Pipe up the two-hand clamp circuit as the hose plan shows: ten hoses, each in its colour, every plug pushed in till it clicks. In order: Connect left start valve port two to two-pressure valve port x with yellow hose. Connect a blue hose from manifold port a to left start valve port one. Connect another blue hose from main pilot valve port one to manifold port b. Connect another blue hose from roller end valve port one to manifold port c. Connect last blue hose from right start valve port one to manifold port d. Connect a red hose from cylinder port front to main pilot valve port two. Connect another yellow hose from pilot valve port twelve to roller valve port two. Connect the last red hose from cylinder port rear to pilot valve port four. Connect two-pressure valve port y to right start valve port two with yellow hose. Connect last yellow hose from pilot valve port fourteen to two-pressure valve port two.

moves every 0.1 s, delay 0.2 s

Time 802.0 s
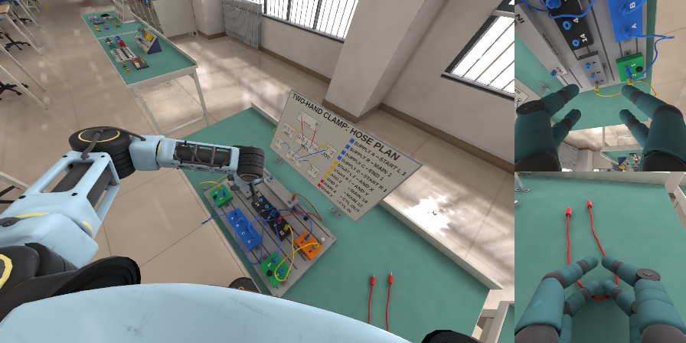C554 R599687211551550570581500441003t519490631i519510631m481510631r481490631e580584170 L490632337487592536406500466051t518534631i519466631m481466631r481534631e423566310

hold
R499491500
R499480502e522485499
R500466510501500500500e550479510
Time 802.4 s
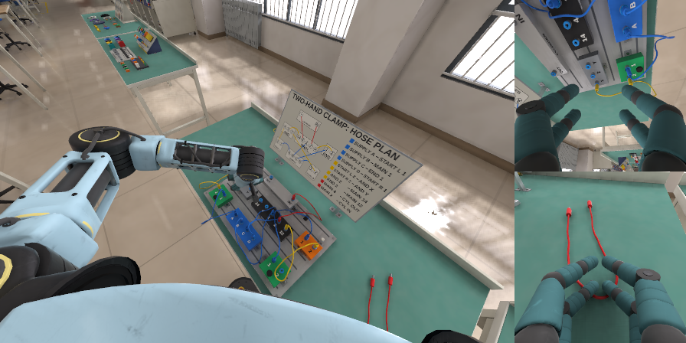C554 R599687211551550570581500441003t519490631i519510631m481510631r481490631e581583170 L490632337486592536406500466051t518534631i519466631m481466631r481534631e423566310

R500458519e567478523
R500457536e565480531
R500459553e558486538
R499463567e550493544
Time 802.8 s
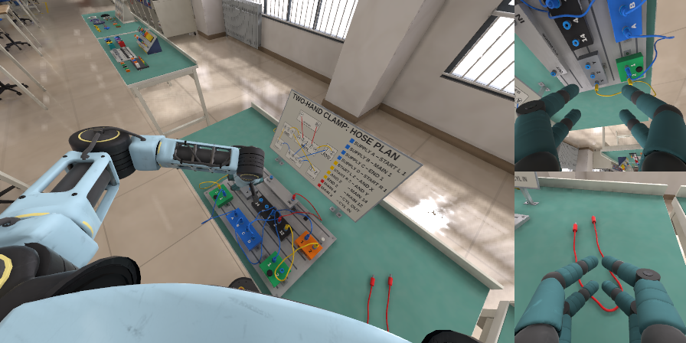C554 R599673218551550570581501441003t519490631i519510631m481509631r481490631e600575176 L490632337486592537406500466051t518534631i519466631m481466631r481534631e423566310

R498465573500500499500e544498549
R498467575e535499546
R498468575e525499538
R498468575
